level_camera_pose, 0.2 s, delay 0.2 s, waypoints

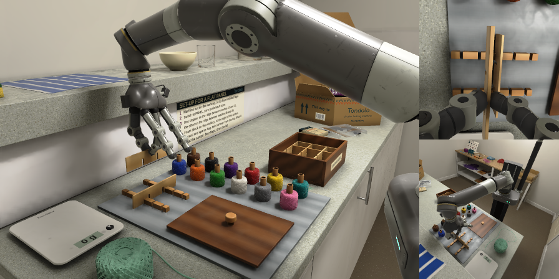R -167 296 832, 8 100 -6, 80 -10 -59, 0, tips 0 -13 175, 30 112 167, 0 9 178, -30 113 166. Base. Camera 442, 0 31 95, 100 1 0
R458574458508600494580490441000t500500500i500500500m500500500r500500500 B500500500

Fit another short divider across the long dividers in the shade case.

R458574458508599494580490441000t500508497i500492505m500486494r500492505
